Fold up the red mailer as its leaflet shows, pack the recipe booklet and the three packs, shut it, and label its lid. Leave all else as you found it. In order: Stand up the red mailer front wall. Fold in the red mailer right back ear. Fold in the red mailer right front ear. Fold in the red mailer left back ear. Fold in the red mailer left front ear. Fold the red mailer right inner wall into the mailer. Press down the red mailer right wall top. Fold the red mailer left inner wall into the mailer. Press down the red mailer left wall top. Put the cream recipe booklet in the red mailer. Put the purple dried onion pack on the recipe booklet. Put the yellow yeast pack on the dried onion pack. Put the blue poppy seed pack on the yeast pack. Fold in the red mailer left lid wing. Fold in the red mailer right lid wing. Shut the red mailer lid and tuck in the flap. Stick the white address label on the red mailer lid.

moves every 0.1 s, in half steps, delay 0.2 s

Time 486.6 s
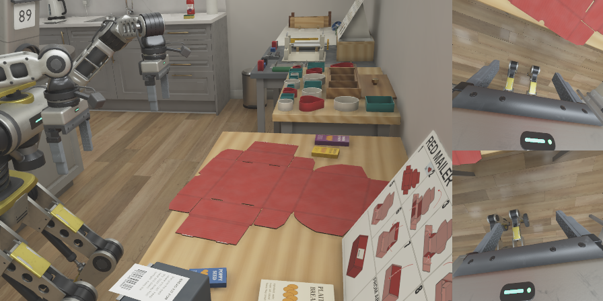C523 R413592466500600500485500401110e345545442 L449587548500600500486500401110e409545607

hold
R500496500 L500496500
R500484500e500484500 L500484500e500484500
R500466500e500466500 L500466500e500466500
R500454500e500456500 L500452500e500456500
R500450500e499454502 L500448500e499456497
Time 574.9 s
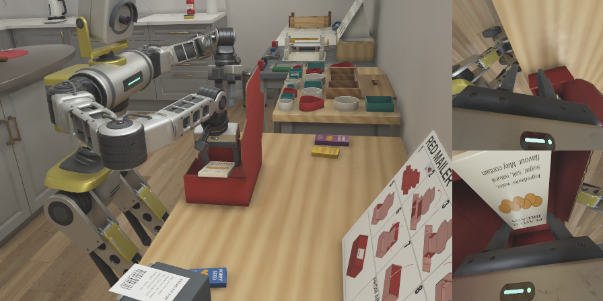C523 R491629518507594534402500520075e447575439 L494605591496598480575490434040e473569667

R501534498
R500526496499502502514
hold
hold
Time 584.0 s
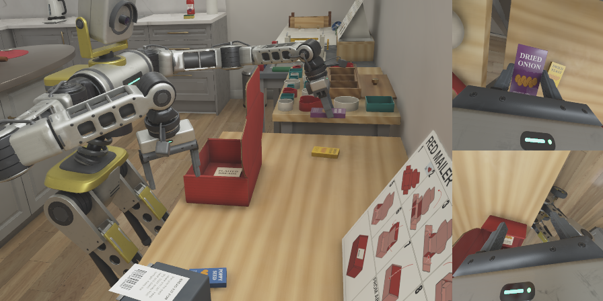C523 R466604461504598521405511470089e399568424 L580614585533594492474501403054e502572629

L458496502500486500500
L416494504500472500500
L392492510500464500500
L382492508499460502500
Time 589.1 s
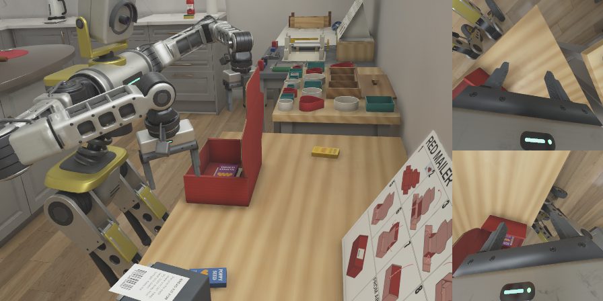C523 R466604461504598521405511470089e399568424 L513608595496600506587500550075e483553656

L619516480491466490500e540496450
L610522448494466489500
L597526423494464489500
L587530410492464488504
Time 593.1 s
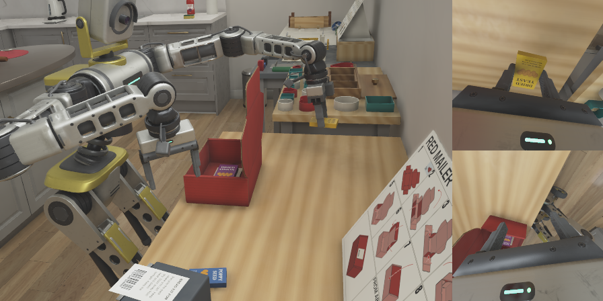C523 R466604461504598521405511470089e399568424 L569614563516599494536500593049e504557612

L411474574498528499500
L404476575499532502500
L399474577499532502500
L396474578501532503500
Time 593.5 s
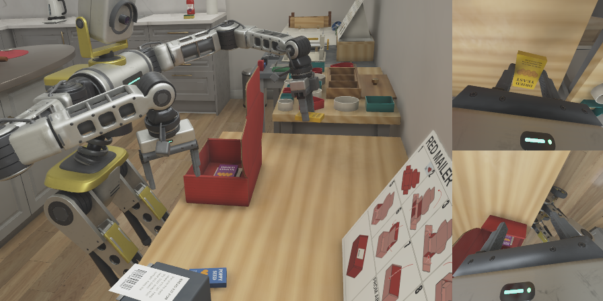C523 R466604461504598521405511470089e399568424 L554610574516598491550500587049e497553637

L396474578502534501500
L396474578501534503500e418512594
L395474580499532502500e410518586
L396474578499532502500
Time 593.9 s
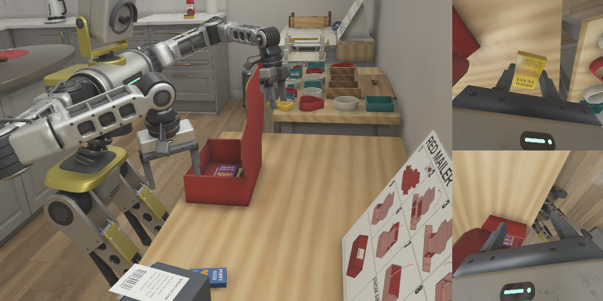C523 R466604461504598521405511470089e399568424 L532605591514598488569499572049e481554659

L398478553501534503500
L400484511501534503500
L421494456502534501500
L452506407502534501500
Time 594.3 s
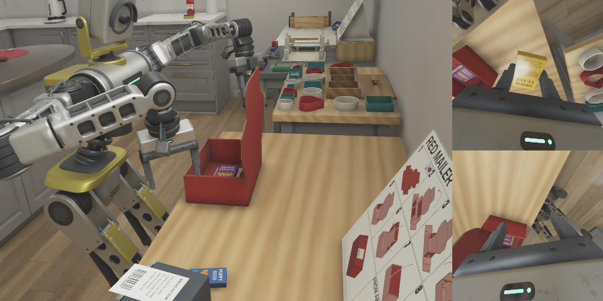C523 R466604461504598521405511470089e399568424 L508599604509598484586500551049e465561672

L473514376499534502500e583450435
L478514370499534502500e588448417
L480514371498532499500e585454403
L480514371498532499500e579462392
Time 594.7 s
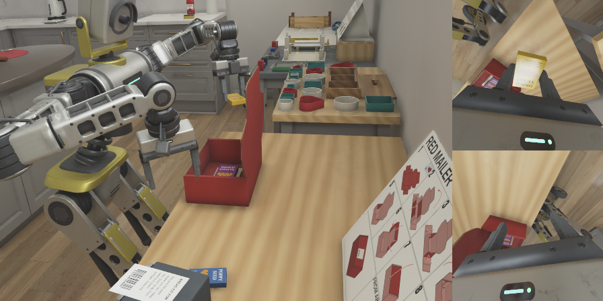C523 R466604461504598521405510470089e399568424 L500601581505599484596500528049e480552659

L480514371497534501500e572474383
L479514368497534501500e562482376
L479514368498534499500e551488372
L480514371498534499500e538496371
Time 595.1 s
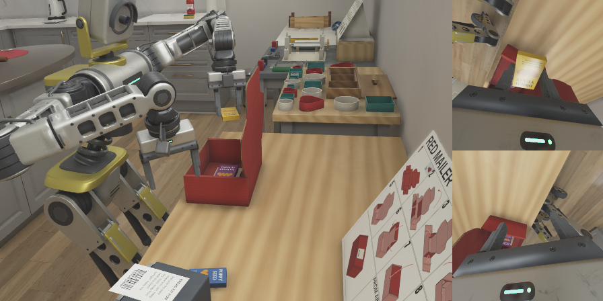C523 R466604461504598521405511470089e399568424 L496604557501599483600500506049e495545634

L485530379498528499500
L490554392498522499500
L496578425498514499500
L504596465
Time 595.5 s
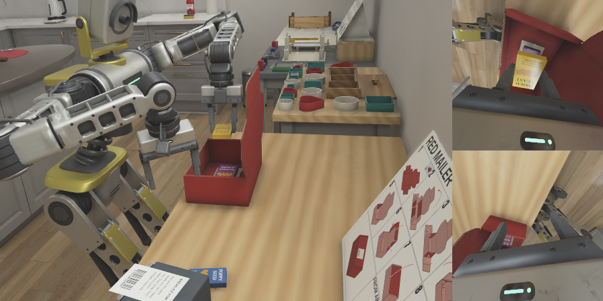C523 R466604461504598521405511470089e399568424 L492610530497599484599500484049e502547608

L508590490
L506570500
L502540501
L500516500500502500515
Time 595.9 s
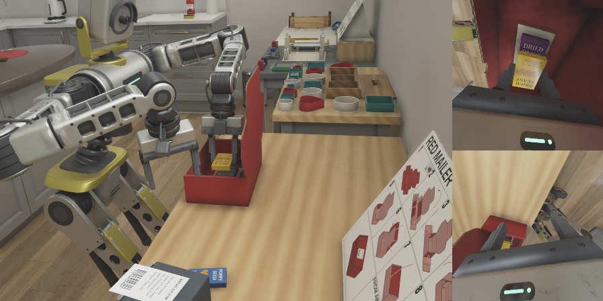C523 R466604461504598521405511470089e399568424 L492629523497599483598500480049e504557602

hold
L500500500500500500500
hold
hold
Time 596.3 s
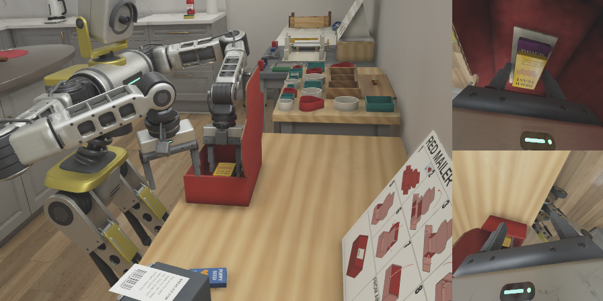C523 R466604461504598521405511470089e399568424 L492631523497599483598500479064e504558601

hold
R519516460494522504505 L500452500
R537534420488544508510 L500406504e491448518
R543542405485554509500 L502392522500502500500e487440536
R543540405484554508505 L501406546500506500500
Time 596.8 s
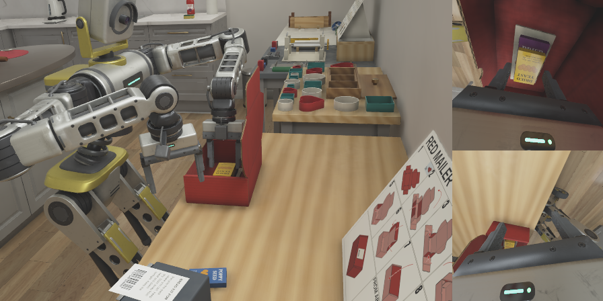C523 R470608453504599516401507485099e400568424 L492622523497598483598500479064e503553603

R545540406484554508500 L501436576498516499500
R542546409484552507503 L502468600497522497500
R537558420487542505500 L503488614498526495500
R531568435490530504500 L502494616498526495500
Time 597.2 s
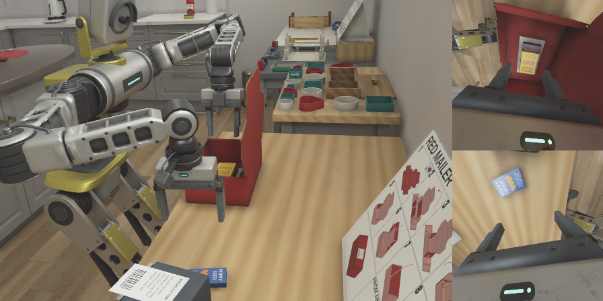C523 R479617433502600504403500524107e407570424 L493607539496598482595498470064e500547620

R519564460495516502500 L502496616499526497500
R506550485 L502498616499526497500e442520614
R501528498 L502498616500526496500
R500510500498500499500 L502496616500528496500
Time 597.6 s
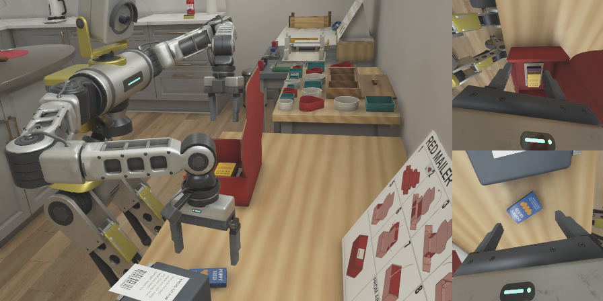C523 R483630423499600501407499538107e411573425 L493606563496598480588494452064e491552646

L502496616497528497500
L501498608499524497500
L500500569501514498500
hold
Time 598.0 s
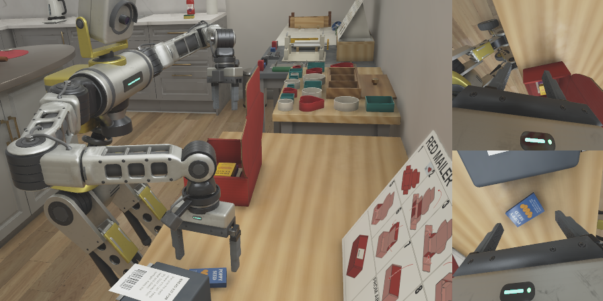C523 R483631424500600500407500538107e411573425 L494604590496598479576489436064e473560667

L501502503502502501500
hold
hold
hold
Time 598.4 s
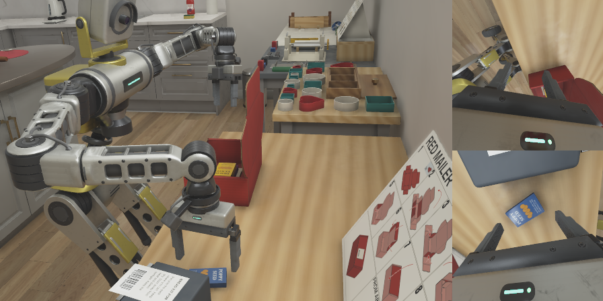C523 R483631423500600500407500538107e411573425 L494605591495598479575490434064e471561669

R500502494500480500500
R501504487500460500500
R500506485500452500500
R499510487501454498500
R499524491501470498500
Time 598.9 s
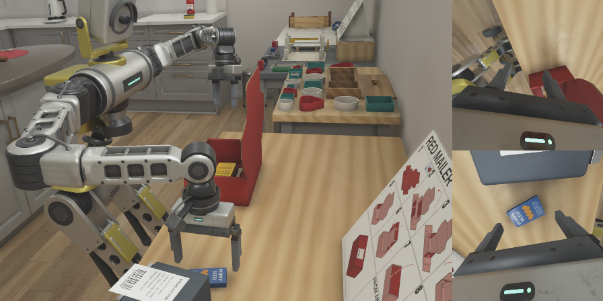C523 R483632421500600500401500515107e411574425 L494605591495598480575490434064e471561668

R500536496500490500476
R500532500
R502520501500500500471
hold
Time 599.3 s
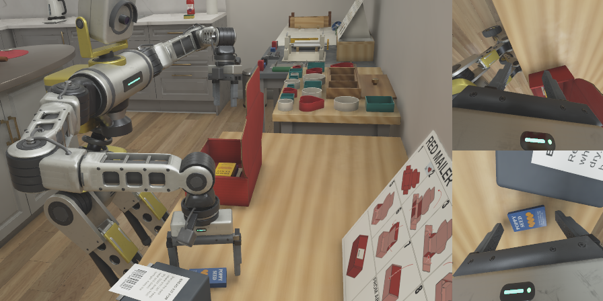C523 R483638420500600500400500502083e412575425 L494605591495598480575490434064e471561668

R500506500
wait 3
R500504500
R500494500
R500478500
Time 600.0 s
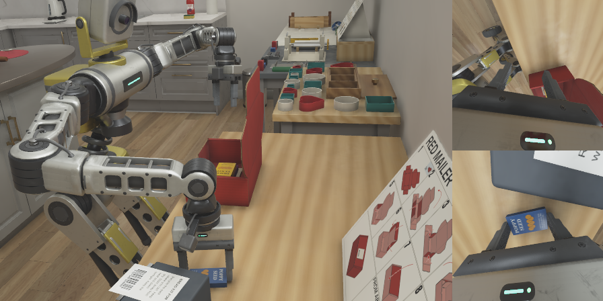C523 R483638420500600500400500501074e412575425 L494605591495598480575490434064e471561668

R500442500
R500412500
R500398500e501472498
R498404499e505474498
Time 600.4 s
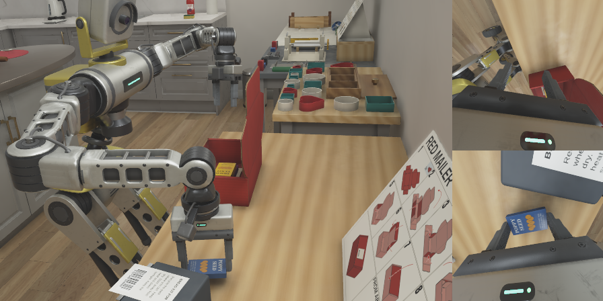C523 R483627420501600500400501501074e411573425 L494605591495598480575490434064e471561668

R500440500e504484500
hold
R500500500
hold
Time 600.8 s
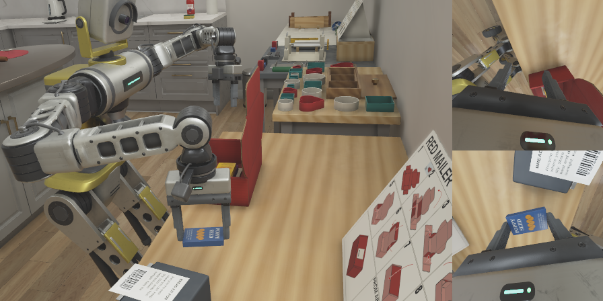C523 R483614420500600500400500501074e412569425 L494605591495598480575490434064e471561668

hold
hold
R490492550500482500500
R478482601500462500500
R471478622500452500500
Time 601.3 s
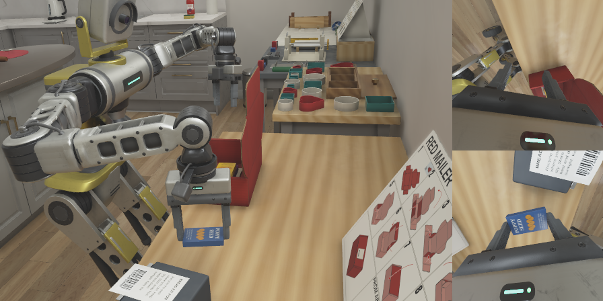C523 R482613424500600500400500496074e411569425 L494605590495598480575490434064e471561668

R474480621502452501500
R480482622502452501500
R487484625501452503500e540490508
R502488626501452503500
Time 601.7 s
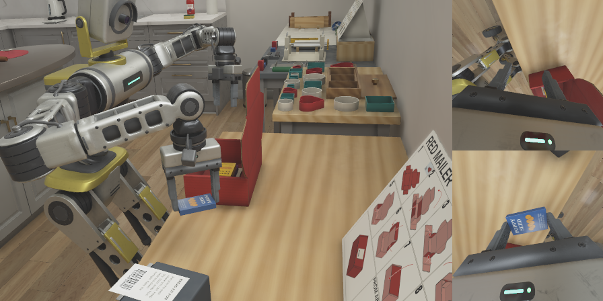C523 R477609450501600500408500462074e411569425 L494605591495598480575490434064e471561668

R515494625502452501500
R524498625502450501500
R528498622500450500500
R530498621501452498500
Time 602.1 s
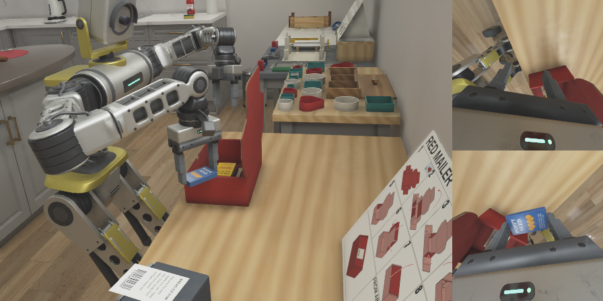C523 R480608477499600500427500432074e428567429 L494604591495598480575490434064e471561668

R530500621503452499500e599492560
R530500621502452501500e598490573
R530504621500452500500e592492581
R531520613501460498500
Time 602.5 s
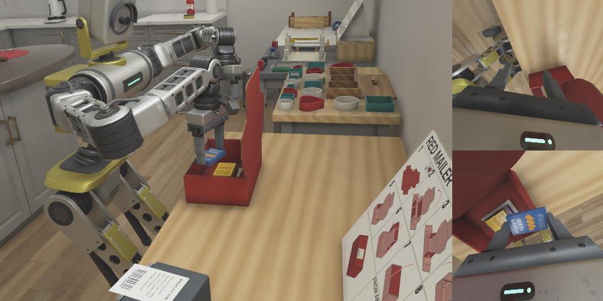C523 R487607506499600500461499408074e451565442 L494605591495598480575490434064e471561668

R531540597501468498500
R524568557501482498500
R514586519
R505578498
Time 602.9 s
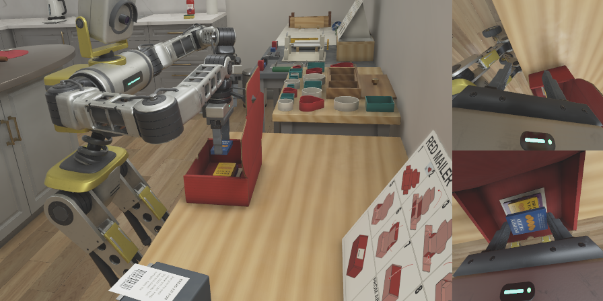C523 R493618523500600499480499402074e464569457 L494605591495598480575490434064e471561668

R502554496
R501528498500500500500
R501510498500500500515
hold
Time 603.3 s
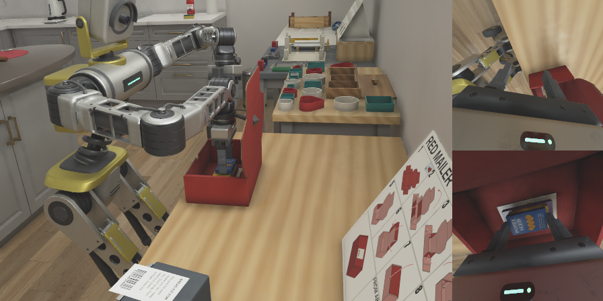C523 R493628523500600500479500402074e464575457 L494605591495598480575490434064e471561668

hold
hold
hold
R500498500
hold
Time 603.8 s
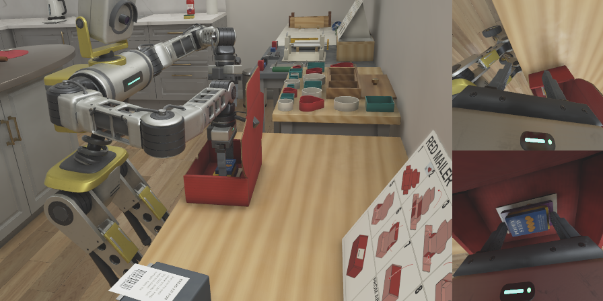C523 R493628523500600500479500402089e464575457 L494605591495598480575490434064e471561668

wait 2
R501448498 L541502478473488517503
R499396491501500498486 L583504456448478537505
R499388465496500488500 L603508450437474543500
R495412433494500474475 L604508448435472542503
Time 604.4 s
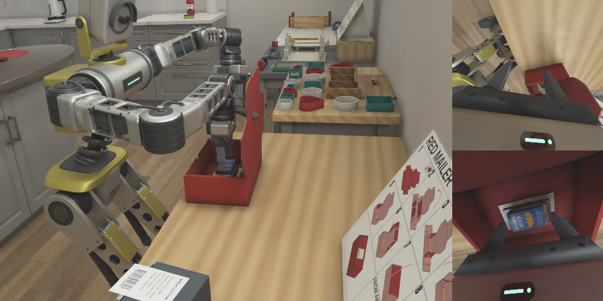C523 R494617522501600500479500402078e464570456 L502605586485591461581489442069e472563668

R495452403492500462500 L605506446436470541500e544524466
R497496386490500455488 L605506446436472541500
R508538393492500458500 L604504443437472537500
R516558414493500469500 L596504440440474529503
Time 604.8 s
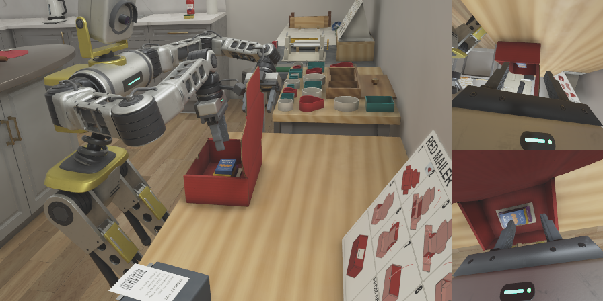C523 R493606503527596494479500402041e449565441 L524606575473556422593495464072e482569661

R512544451496500483500 L563504422454480518500
L522502410472486510500
L502498438488492504500
R500500500 L501500477
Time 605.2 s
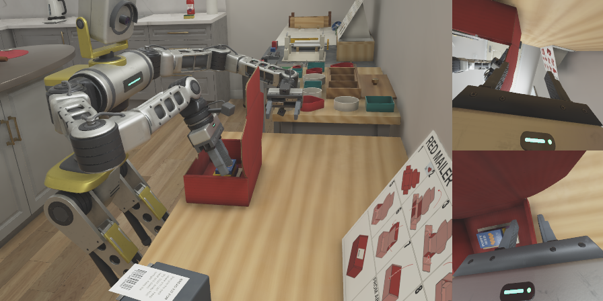C523 R495615491541591492480501402041e437570433 L537607559478523405598501478075e490579650

hold
hold
hold
R498532499498502499500 L497500501
R498564499498502499496
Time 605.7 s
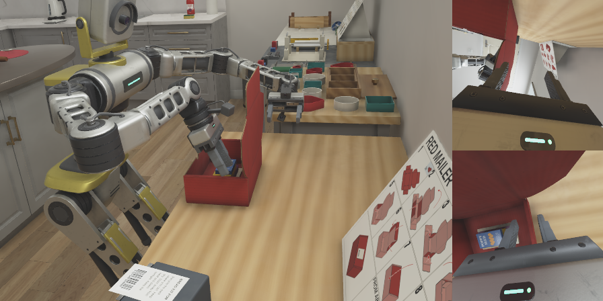C523 R495615491541591492479500402041e437570433 L537607556480521404598501479075e491580649

R497572501 L498500499
R500560500500500500492 L498500499
R500542500 L497500501
R500526500500500500492 L497500501
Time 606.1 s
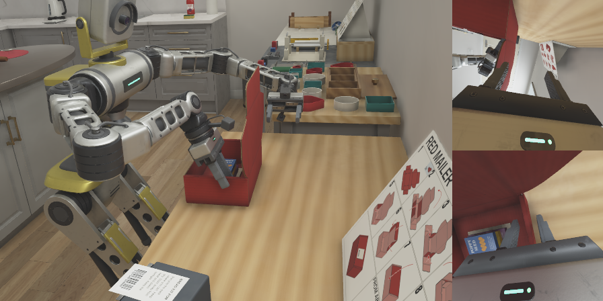C523 R494628491541591491479500402028e437577433 L537607556480521404598501479075e490580649

R499512502e499498497
R500504500 L498500499498502499500
R500500500 L496500498
R500502500500500500480
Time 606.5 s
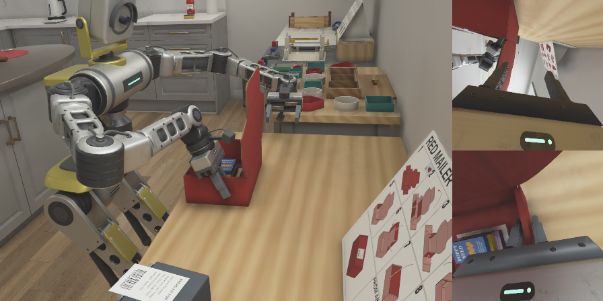C523 R494632491541591491479500402020e437577433 L536607556479521404598500479075e490580650

L497498501
L497500501
R500504500 L497500501
R500508500 L494500500
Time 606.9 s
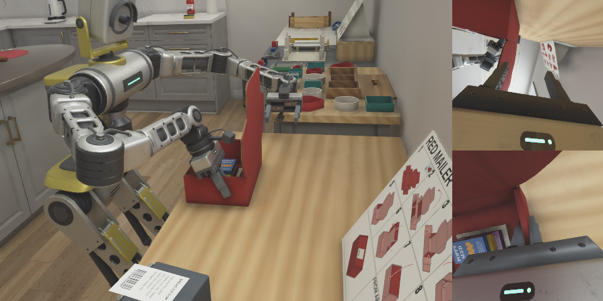C523 R494632491541591491479500402009e437577433 L536607556479521404598500479075e490580650

L477496503498500490500
L459496505496500483500
L451498499497500486500
L449502488e479494524
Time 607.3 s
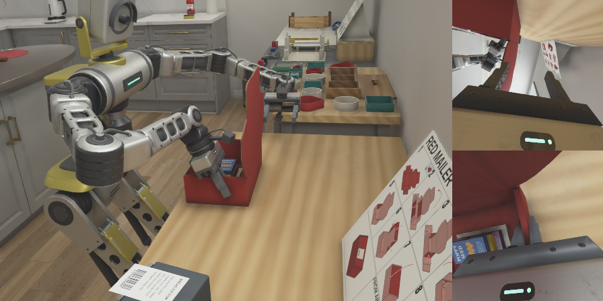C523 R494632491541591491479500402009e437577433 L531606556481520404598493479075e487580654

L451504473e491494511
L455502462
L456502454
L460498451
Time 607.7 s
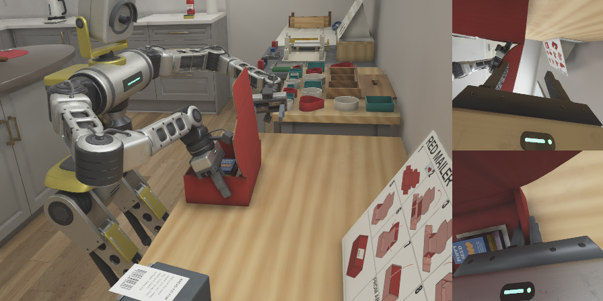C523 R494632491541591491479499402009e437578433 L522607553481521404597491479075e484579657

L476492447
L492488445
L501486451
L500484459499500502470
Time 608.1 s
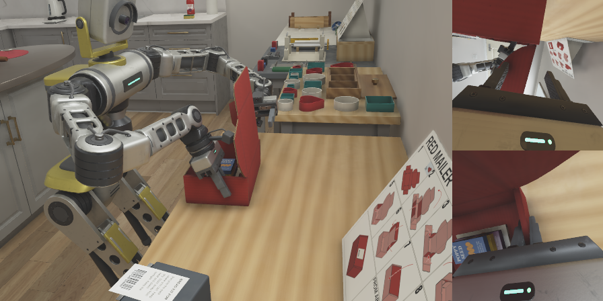C523 R494632491541591491480500402009e437578433 L515606543481521404597491479075e487580654

L498484469
L495486476
L496492488
hold
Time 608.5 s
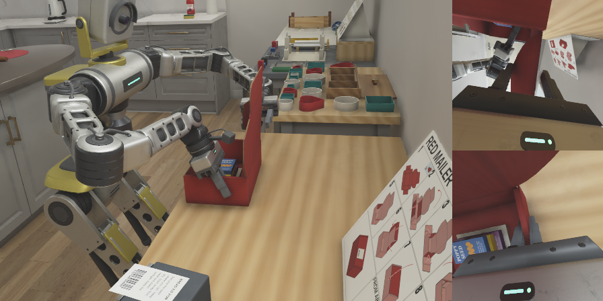C523 R494632491541591491479500402009e437578433 L515602535481520404597491478045e490579650

hold
L503500499500500500460
L503500499500500500460
L503502499500500500460
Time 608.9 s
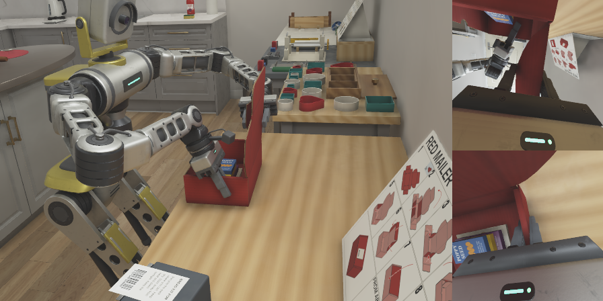C523 R494632491541591491479500402009e437578433 L514602534481520404597491478041e491579649

L500502500
hold
hold
hold
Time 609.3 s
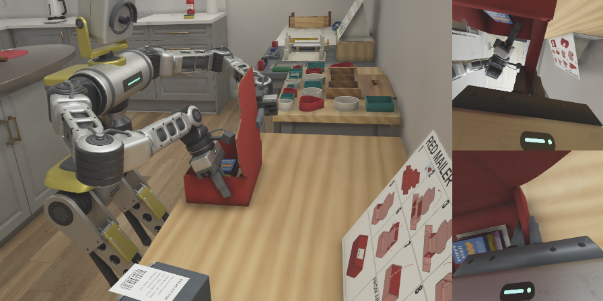C523 R494632491541591491479500402009e437578433 L514602534480520404597491478009e491579649

hold
R500508500500500500511
R500504500500500500531
R500486500
R496454500
R477420499
R457400493503504503504
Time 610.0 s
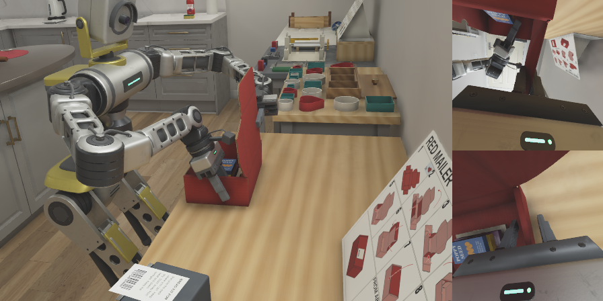C523 R494628491541591491479500402040e437576433 L514601534480520404597492478009e491579649

R455412473513520521500
R463438452525536539505
R474460437533546551500
R479474431538550555505
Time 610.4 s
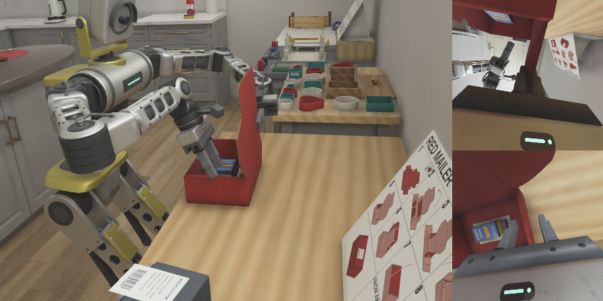C523 R485610486527596495465505406049e430568430 L514601534480520404597492478009e491579649

R484478429538552555500
R491480432540550555505
R517480442547550548500
R544480456555550536505
